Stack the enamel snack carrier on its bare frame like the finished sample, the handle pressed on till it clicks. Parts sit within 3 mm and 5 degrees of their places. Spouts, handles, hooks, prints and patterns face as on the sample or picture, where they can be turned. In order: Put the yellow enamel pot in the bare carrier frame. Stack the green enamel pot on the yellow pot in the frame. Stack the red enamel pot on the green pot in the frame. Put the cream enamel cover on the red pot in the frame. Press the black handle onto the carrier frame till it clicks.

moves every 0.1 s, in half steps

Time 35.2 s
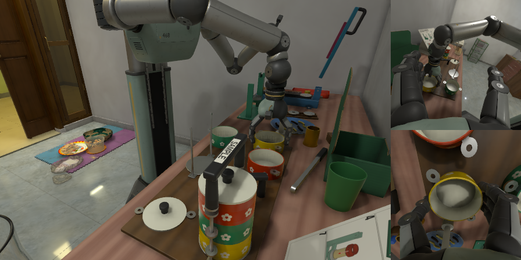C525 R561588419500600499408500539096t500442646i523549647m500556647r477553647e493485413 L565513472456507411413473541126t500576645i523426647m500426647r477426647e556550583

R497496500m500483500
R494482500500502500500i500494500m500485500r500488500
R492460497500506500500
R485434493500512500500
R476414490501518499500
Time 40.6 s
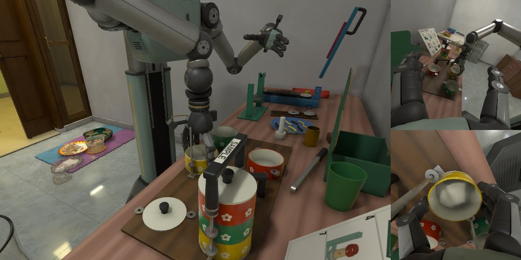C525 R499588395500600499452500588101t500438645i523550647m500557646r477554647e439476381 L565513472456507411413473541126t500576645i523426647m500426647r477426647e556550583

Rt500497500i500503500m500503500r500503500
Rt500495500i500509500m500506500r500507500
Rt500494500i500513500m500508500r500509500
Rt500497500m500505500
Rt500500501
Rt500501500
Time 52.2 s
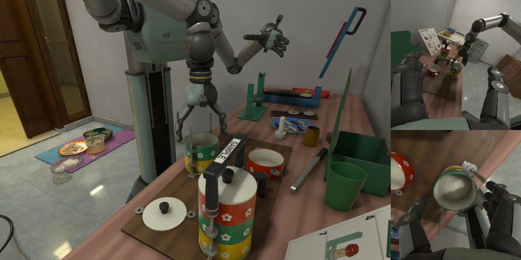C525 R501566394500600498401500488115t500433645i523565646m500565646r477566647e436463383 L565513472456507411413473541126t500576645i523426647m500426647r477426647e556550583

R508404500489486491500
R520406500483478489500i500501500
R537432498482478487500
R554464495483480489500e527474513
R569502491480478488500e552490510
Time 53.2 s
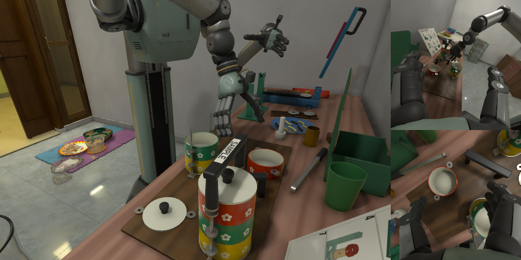C525 R532563390528590466416505446117t500432645i523567646m500566646r477567647e452459388 L565513472456507411413473541126t500576645i523426647m500426647r477426647e556550583

R564568494472478491500
R558562493475482491500
R544546493483488494500e535558505
R528530495490494496500e517546500
R513516496e508526500
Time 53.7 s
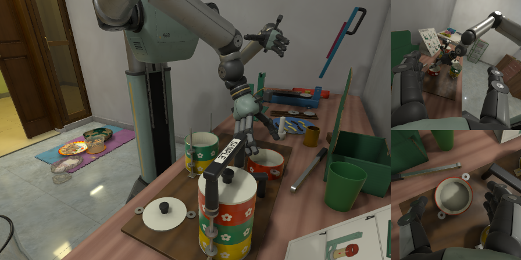C525 R546576388537582456424499436117t500432645i523567646m500566646r477567647e466472391 L565513472456507411413473541126t500576645i523426647m500426647r477426647e556550583

R503504500499498499500
hold
hold
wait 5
R496498499
hold
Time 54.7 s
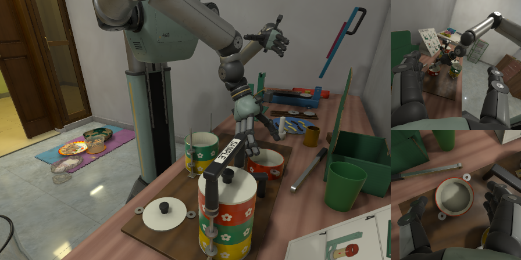C525 R546576388537582456424499435117t500432645i523567646m500566646r477567647e466473391 L565513472456507411413473541126t500576645i523426647m500426647r477426647e556550583

hold
hold
R501512499
R504528496
R506542494500502500500
R506546497t500502500i500498500m500498500r500499500
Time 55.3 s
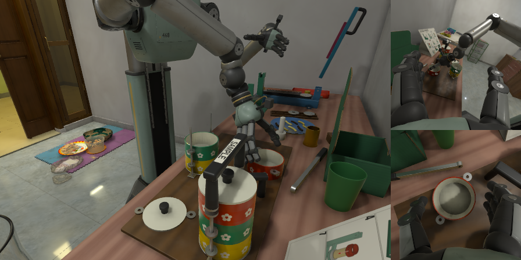C525 R547582387537582455424499435117t500432645i523567646m500566646r477567647e467477391 L565513472456507411413473541126t500576645i523426647m500426647r477426647e556550583

R501542499t500506500i500494500m500494500r500495500
R499530499t500509500i500491500m500491500r500492500e500530500
R497516500t500510500i500490500m500490500r500490500e497524497
Rt500502500i500489500m500489500r500490499
Rt500494500i500489500m500489500r500489500
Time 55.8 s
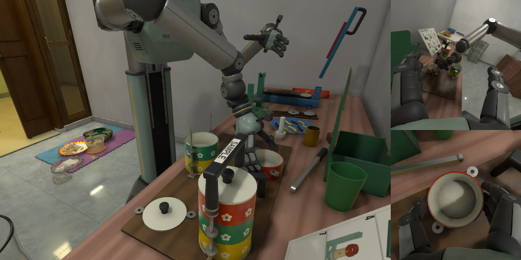C525 R547589387537582455424499436099t500440645i523555646m500556646r477556647e468483391 L565513472456507411413473541126t500576645i523426647m500426647r477426647e557551583

Ri500495500m500500501r500490500
Ri500495500m500503500r500494500
Rt500507501i500498500m500498500r500500501
Rt500516502i500495500m500492500r500497500
Rt500523502i500492500m500488500r500493500
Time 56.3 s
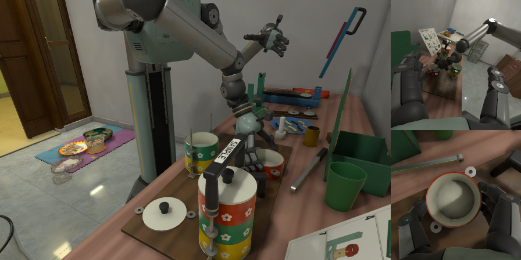C525 R548589387537582455424499436098t500437645i523549646m500553646r477551647e468483391 L565513472456507411413473541126t500576645i523426647m500426647r477426647e557551583

Rt500522501i500489500m500488500r500489500
Ri500488500
R496496501t500519501m500487500r500488500
R489484503501502499500
R480468505501506499500
R470448510500514500500
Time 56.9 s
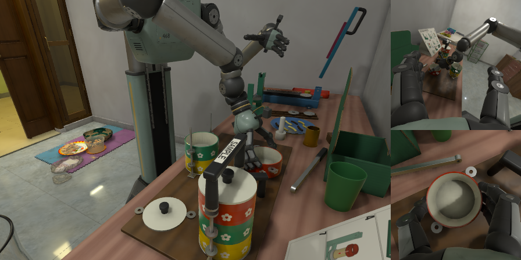C525 R545586387536582455422500437097t500439645i523549646m500553646r477551647e467481391 L565513472456507411413473541126t500576645i523426647m500426647r477426647e557551583

R463430514500522500500
R457414517500528500500
R450408518500532500500e506442511
R448408518500532500500e514414526
R446408519500532500500e518392541
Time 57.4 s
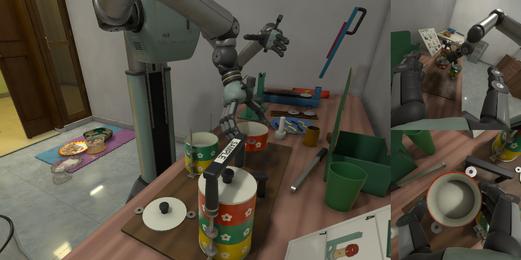C525 R535567391526582448410501456097t500439645i523549646m500553646r477551647e467466393 L565513472456507411413473541126t500576645i523426647m500426647r477426647e556550583

R443412522500532503500e514386551
R439418521500532503500e507386558
R433430521499530501500e498398558
R435448519500526500500e490428541
R446474516501518501500e488462520
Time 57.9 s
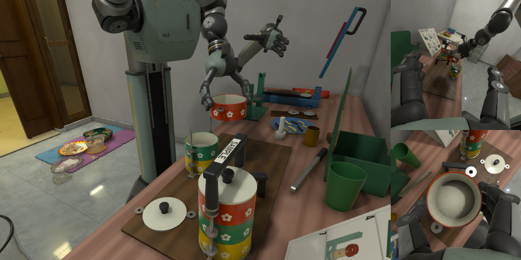C525 R517545397509581442401501485097t500439645i523549646m500553646r477551647e467439406 L565513472456506411413473541126t500576645i523426647m500426647r477426647e556550583

R460492511e496476516
R477500505e500486511
R491498503500502500500
R496498501
hold
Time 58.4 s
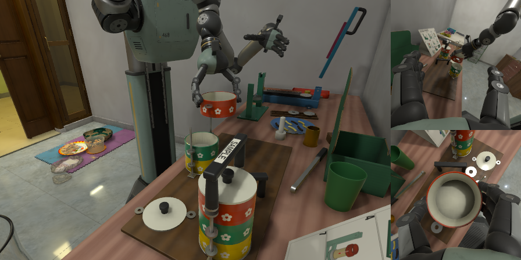C525 R512545398506582442401500489097t500439645i523549646m500553646r477551647e466435408 L565513472456507411413473541126t500576645i523426647m500426647r477426647e556550583

hold
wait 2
R483498497
R466500494499500501500
R456502493
R455504491500502500500
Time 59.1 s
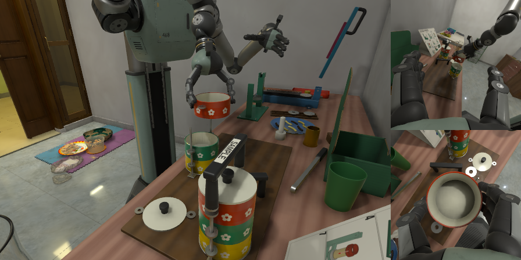C525 R506545397506581442401499489097t500439645i523549646m500553646r477551647e463435406 L565513472456507411413473541126t500576645i523426647m500426647r477426647e556550583

R459512493
R468520493
R480530497500500503500
R492538500
R497538500
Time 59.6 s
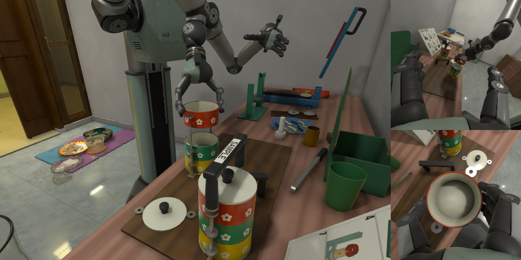C525 R500552395504582442401498490097t500439645i523549646m500553646r477551647e463439403 L565513472456507411413473541126t500576645i523426647m500426647r477426647e556550583

R499532501
R499522501
R496516501
R496512501e510508502
R497510500e508506503
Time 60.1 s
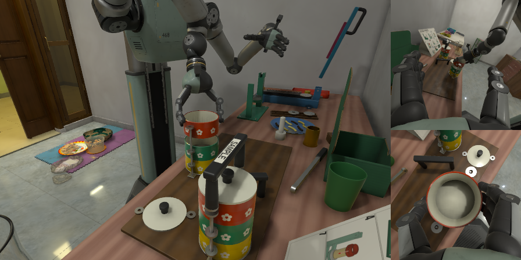C525 R500559395504581442401498490097t500439645i523549646m500553646r477551647e467444402 L565513472456507411413473541126t500576645i523426647m500426647r477426647e556550583

hold
hold
hold
R497510503
R499520501
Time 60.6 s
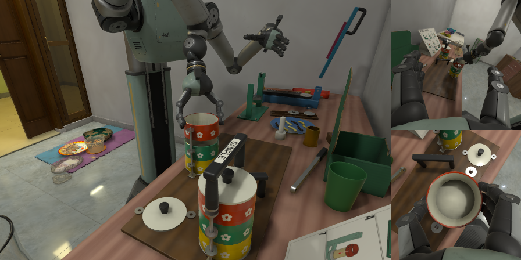C525 R500561395504582442401498490097t500439645i523549646m500553646r477551647e468445402 L565513472456507411413473541126t500576645i523426647m500426647r477426647e556550583

R497520500
R497516500
R497512500
R497510500
hold
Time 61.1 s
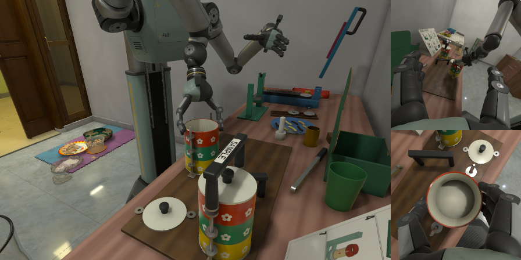C525 R500565395505581442401498490097t500439645i523549646m500553646r477551647e470449401 L565513472456507411413473541126t500576645i523426647m500426647r477426647e556550583

hold
Rt500515502i500493500r500495500
R497500500t500511503i500498501m500492502r500498501
Rt500500504i500516501m500502503r500514500
Rt500493502i500536494m500512502r500535493
Rt500489500i500547484m500515500r500539489
Rt500489499i500531486m500514499r500533486
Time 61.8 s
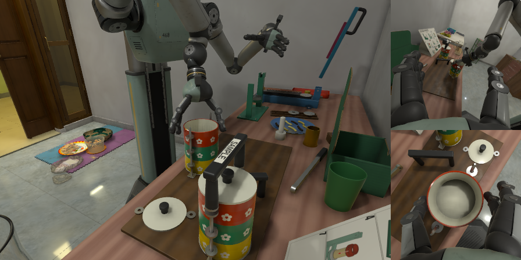C525 R500566395505582442401498490118t500431646i523590639m500567648r477587640e470449401 L565513472456507411413473541126t500576645i523426647m500426647r477426647e556550583

Ri500517489m500510498r500520487
Rt500496499i500509493r500511491
Rt500497499m500502499
R499496501t500500499m500499499
R497482500t500504500m500495500
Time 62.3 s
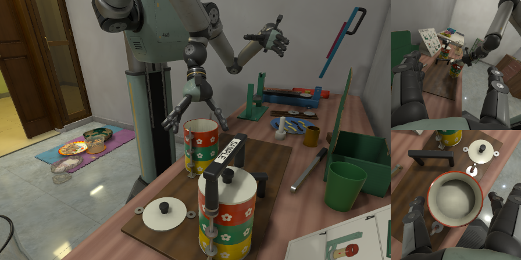C525 R500565395504582442401498490126t500426645i523603629m500572647r477598633e470449401 L565513472456507411413473541126t500576645i523426647m500426647r477426647e556550583

R496464499501504499500t500508500m500492500
R494446491503512497500t500510500m500490500
R492438480506520497500t500510499m500490500
R483454460509526497500t500508499m500490500
R474480442508528500500t500506500m500490500e445490478
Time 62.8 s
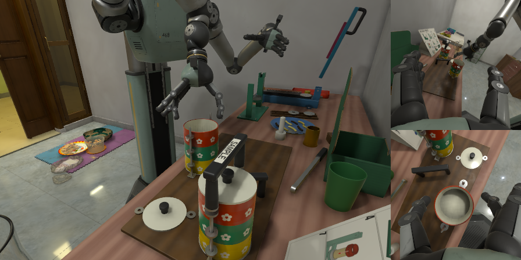C525 R497553389497584446400500506101t500439645i523603629m500557647r477598633e459441400 L565513472456507411413473541126t500576645i523426647m500426647r477426647e556550583

R468506430508532500500t500506500m500489500e455508474
R467524426507534499500t500506500m500489500e469526471
R465538428506536500500t500508500m500489500
R467544429504536501500t500508500m500489500
R468548430503536503500t500508500m500488500e493558470
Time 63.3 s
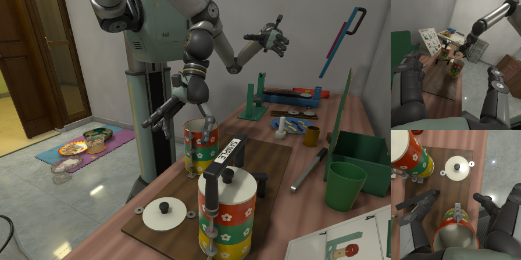C525 R489561370480587455407498538075t500448646i523603629m500541647r477598633e451448392 L565513472456507411413473541126t500576645i523426647m500426647r477426647e556550583

R468550433501536501500t500508500m500488500e493566470
R468552433500536503500t500509500m500489500e503564477
R470552435499534504500t500509500m500495500e517558486
R471550439499532504500t500509500m500496500e523552492
R472544446497528503500t500509500
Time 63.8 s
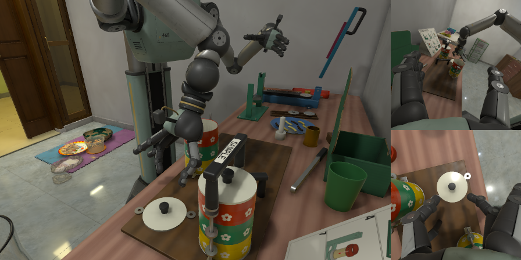C525 R481574353465587464423496564054t500459646i523603629m500530647r477598633e452464387 L565513472456507411413473541126t500576645i523426647m500426647r477426647e556550583

R479530459497520503500t500510500
R485520470499510501500t500502499m500496499r500504496
R492508486t500507498i500498502m500488497r500502498
R496502496t500503500i500499500m500501500r500504496
Rt500503500m500499500
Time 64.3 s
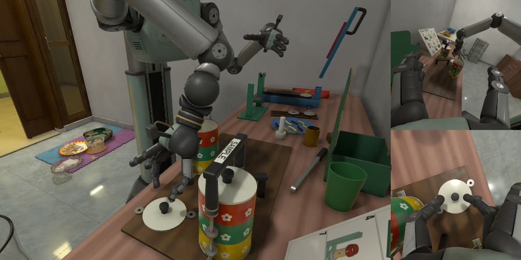C525 R478579346461586467429495571039t500468645i523601631m500524646r477597634e454469386 L565513472456507411413473541126t500576645i523426647m500426647r477426647e556550583

R499498501t500503500i500502498m500506501r500504496
Rt500502500i500502498
hold
Ri500504496
Ri500504496
Rr500504497
hold
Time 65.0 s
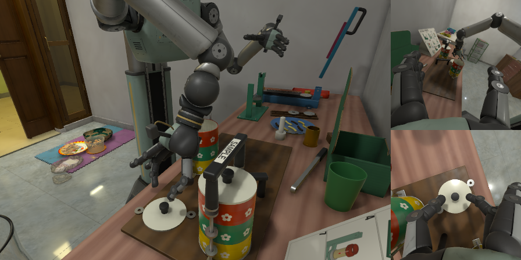C525 R478579346461586467429495571041t500470645i523599632m500528646r477598633e454469386 L565513472456507411413473541126t500576645i523426647m500426647r477426647e556550583

R499500501
R496510499r500504496e499520496
R494524497500502500500e496534493
R493536496r500504497e500540494
R494540497t500502500i500504497m500499500r500503497e501542496
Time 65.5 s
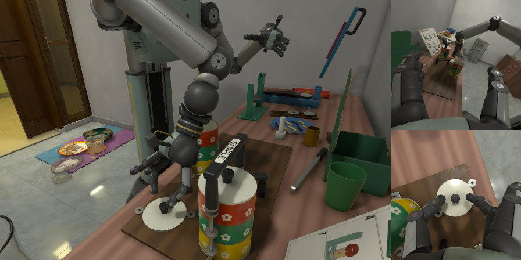C525 R478585346461586467430495571041t500470645i523599632m500528646r477601631e453475385 L565513472456507411413473541126t500576645i523426647m500426647r477426647e556550583

R497534500t500505500m500495500r500503497e503538497
R497526503t500508500m500492500e497530497
R499514501t500510500m500490500e499518499
Rt500512500m500489500e500506500
Rt500504499i500499501m500494498r500499501
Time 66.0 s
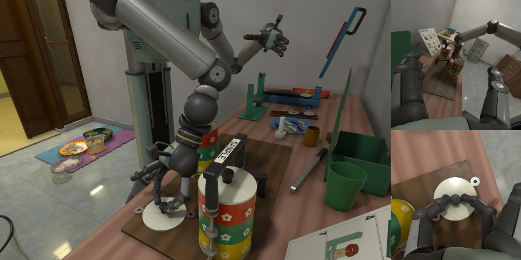C525 R478590346461586467430495571019t500481645i523602629m500517647r477602629e453481384 L565513472456507411413473541126t500576645i523426647m500426647r477426647e556550583

Rt500509497i500496503m500486495r500495504
Rt500513495i500494505m500480491r500494505
Rt500513495i500494505r500494505
Rt500515494i500494505m500480491r500494505
Ri500494505r500493505
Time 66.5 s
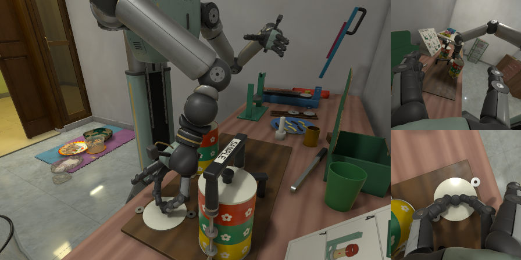C525 R478590346461586467430495571015t500482644i523595636m500515645r477595636e453481384 L565513472456507411413473541126t500576645i523426647m500426647r477426647e556550583

Rt500515494i500493505m500479491r500493505
Rr500493504
Rt500515494m500478490r500493504
Ri500497502m500477490r500493504
Ri500497502r500493504
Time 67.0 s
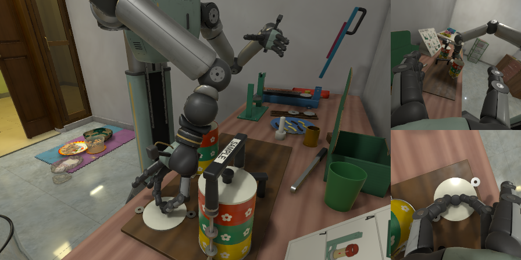C525 R478590346461586467430495571015t500482644i523588640m500515646r477584642e453481384 L565513472456507411413473541126t500576645i523426647m500426647r477426647e556550583

hold
hold
R500480503500496500500r500497501
R500458506500490500500
R501438510500480500500
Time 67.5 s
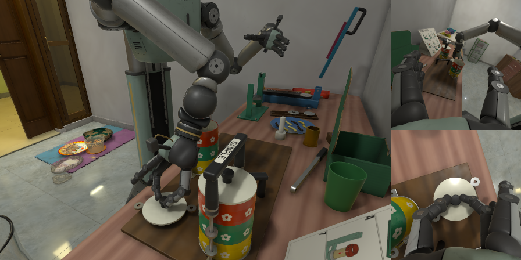C525 R478585346463586465426495567015t500482644i523586642m500515646r477578645e451478384 L565513472456507411413473541126t500576645i523426647m500426647r477426647e556550583

R501422516500470500500
R501412518501466499500
R503410523501464499500e453432504
R504414527500462500500e456434509
R507416533500460500500
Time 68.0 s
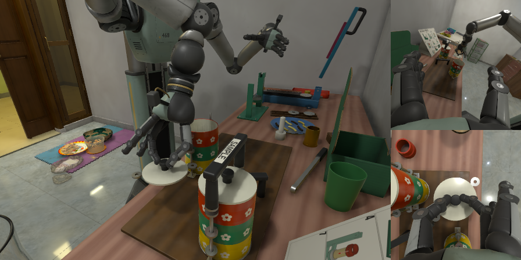C525 R479562352477586455408495538015t500482644i523586642m500515646r477578645e438460384 L565513472456507411413473541126t500576645i523426647m500426647r477426647e556550583

R508422543500462500500
R511426551500464500500
R512438561500462500500
R513450571500462500500
R516464579500462500500e490470513
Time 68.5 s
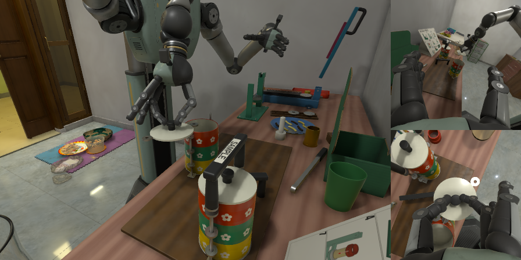C525 R483545368494586449400495503015t500482644i523586642m500515646r477578645e427448388 L565513472456507411413473541126t500576645i523426647m500426647r477426647e556550583

R518478584500462500500e501474513
R516492585501464501500e511482509
R518500586503462500500e518490507
R518504584501464499500e525490506
R515508578500468500500e535492507
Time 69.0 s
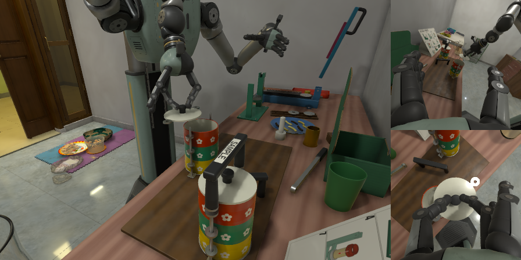C525 R488545391512586450405495469015t500482644i523586642m500515646r477578645e431443390 L565513472456507411413473541126t500576645i523426647m500426647r477426647e556550583

R512504564500478500500e538492510
R509502544501490499500e534484514
R503500523501496499500e518484513
R499498507
hold
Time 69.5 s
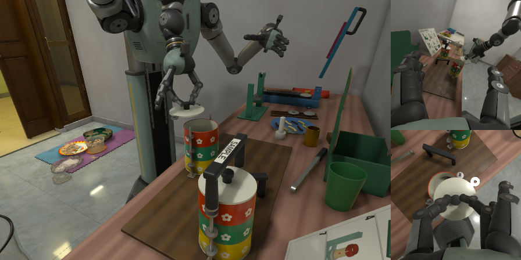C525 R490546399516586451408495461015t500482644i523586642m500515646r477578645e438440393 L565513472456507411413473541126t500576645i523426647m500426647r477426647e556550583

hold
hold
hold
hold
R513500496500500503500
R527502490
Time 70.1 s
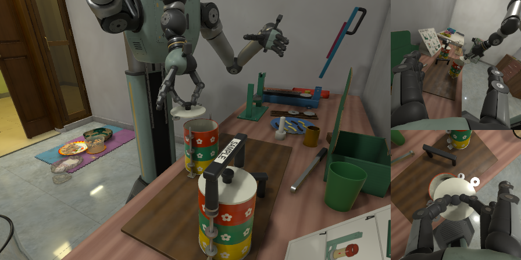C525 R492546398515586451408494461015t500482644i523586642m500515646r477578645e438440393 L565513472456507411413473541126t500576645i523426647m500426647r477426647e556550583

R538504488500500503500
R540506486500500503500
R531512489
R518518493
R506518497500500500500
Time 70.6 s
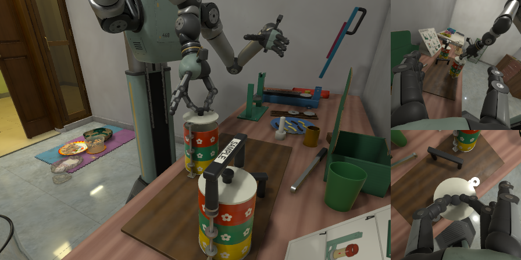C525 R500550395513587452408492462015t500482644i523586642m500515646r477578645e446443393 L565513472456507411413473541126t500576645i523426647m500426647r477426647e556550583

R500512500
R496512501
R497510500
R499506501
hold
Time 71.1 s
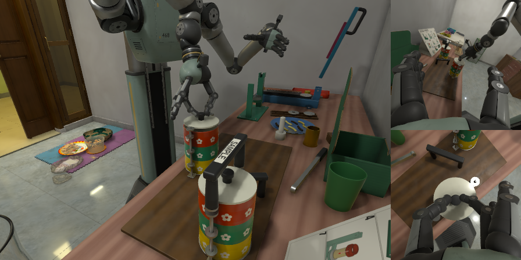C525 R500553395513587452408492461015t500482644i523586642m500515646r477578645e448445393 L565513472456507411413473541126t500576645i523426647m500426647r477426647e556550583

hold
hold
hold
R497504500
R497512500t500512496m500483493
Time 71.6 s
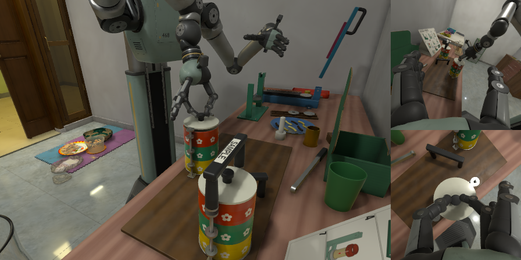C525 R500554395513587452408492461015t500482644i523586642m500515646r477578645e448446392 L565513472456507411413473541126t500576645i523426647m500426647r477426647e556550583

R497514500t500504499m500494498
R497510500t500499500m500501500
hold
Rt500499500
Rt500499500m500500499
Rt500497500m500502500
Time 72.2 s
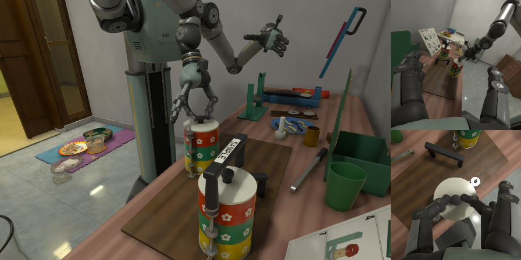C525 R500556395513586452408492461020t500480645i523586642m500517646r477578645e449447392 L565513472456507411413473541126t500576645i523426647m500426647r477426647e556550583

R499500501t500492500i500505496m500508500r500508496
Rt500492500i500509494m500509501r500514492
Rt500495500i500513491m500506500r500514492
Ri500510492r500513491
R497492500500502500500t500498500m500502500r500511492
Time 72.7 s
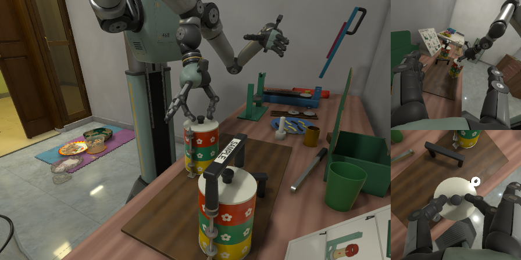C525 R500556395513587452408492462035t500473645i523597634m500525646r477595635e449448392 L565513472456507411413473541126t500576645i523426647m500426647r477426647e556550583

R497476500i500504497r500509493
R500454500503506497500i500506495e477470508
R500436497509518494500m500501500e463460511
R501420493513532490500
R506410489519544487500i500502498r500501499e449452519
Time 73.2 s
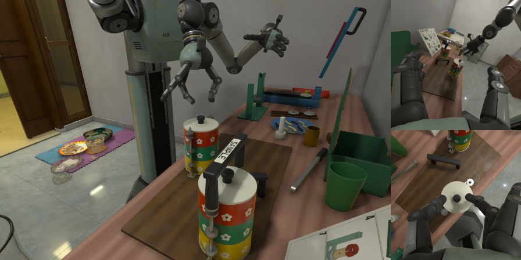C525 R501540394509589456402500478038t500472645i523602630m500527646r477602630e441440394 L565513472456507411413473541126t500576645i523426647m500426647r477426647e556550583

R509406483520550486500e456446529
R516406473520554489500e470458527
R523416461518554490500i500502498e490476518
R530438448517552492500e514476520
R536466437516552493500i500503497e537488514
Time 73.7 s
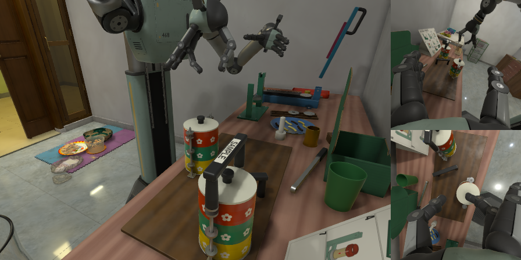C525 R506520386501595469403509524038t500472645i523600631m500527646r477602629e435429401 L565513472456507411413473541126t500576645i523426647m500426647r477426647e556550583

R542496431514552494500e557514501
R540530430513554496500e567538488
R536556434511558497500
R532572444510558499500
R526580452510558499500
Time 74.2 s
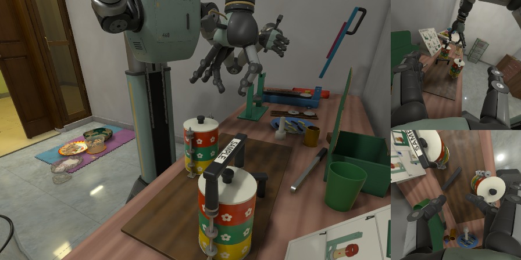C525 R518531367491598484433505574038t500472645i523600631m500527646r477602629e453439398 L565513472456507411413473541126t500576645i523426647m500426647r477426647e556550583

R520586461510558502500
R514590469507558504500
R512594475506558506500
R509594480506558506500
R504586484504552507500
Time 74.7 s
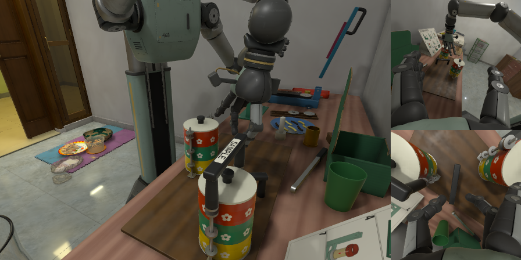C525 R522557360482598500482497598038t500472645i523600631m500527646r477602629e472463397 L565513472456507411413473541126t500576645i523426647m500426647r477426647e556550583

R502576490503542509500
R499564496500530506500
R499546499500518503500
R496526499
R497510503
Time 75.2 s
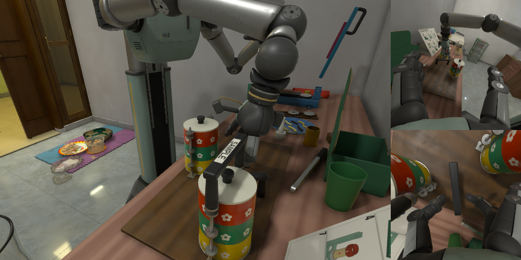C525 R523570359478597505503495600038t500472645i523600631m500527646r477602629e483480402 L565513472456507411413473541126t500576645i523426647m500426647r477426647e556550583

R496502501
hold
R496498501
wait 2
R496498501500502500500
hold
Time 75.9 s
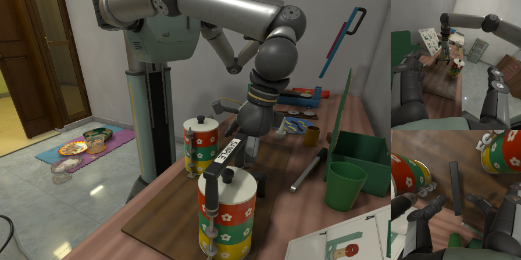C525 R523570359478597505503496600038t500472645i523600631m500527646r477602629e483481402 L565513472456507411413473541126t500576645i523426647m500426647r477426647e556550583

hold
hold
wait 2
R493500504
hold
R493498501
